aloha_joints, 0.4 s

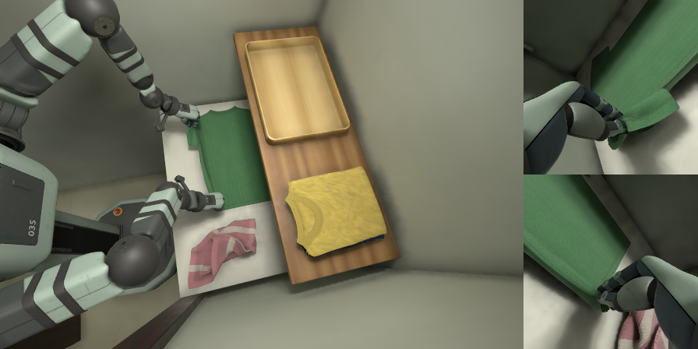R joints 93 -11 45 83 47 29 3, 495 46 52, 0 0 -100, 100 7 0, 0, tips 12 34 105, 18 43 106, 3 41 105, -10 38 103. L joints 119 25 -17 117 -22 33 -32, 439 348 94, -1 1 -100, -100 -6 1, 1, tips 12 -29 106, 17 -43 106, 4 -42 106, -10 -38 102. Torso joints 786. Base. Camera 545 -157 965, 14 30 -94, 98 -14 10
[2.079, 0.442, -0.305, 2.040, -0.385, 0.582, -0.565, 0.02, 0.012, -0.029, 0.106, 0.017, -0.043, 0.106, 0.004, -0.042, 0.106, -0.010, -0.038, 0.102, 1.623, -0.198, 0.786, 1.456, 0.815, 0.513, 0.050, 0.00, 0.012, 0.034, 0.105, 0.018, 0.043, 0.106, 0.003, 0.041, 0.105, -0.010, 0.038, 0.103, 0.786, 0.000, 0.000, 0.000]

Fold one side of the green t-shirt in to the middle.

[2.091, 0.408, -0.278, 1.963, -0.326, 0.504, -0.482, 0.00, 0.014, -0.051, 0.097, 0.016, -0.032, 0.101, 0.004, -0.035, 0.103, -0.010, -0.038, 0.102, 1.625, -0.200, 0.781, 1.417, 0.797, 0.484, 0.021, 0.00, 0.019, 0.072, 0.081, 0.015, 0.019, 0.093, 0.005, 0.029, 0.098, -0.010, 0.038, 0.103, 0.786, 0.000, 0.000, 0.000]
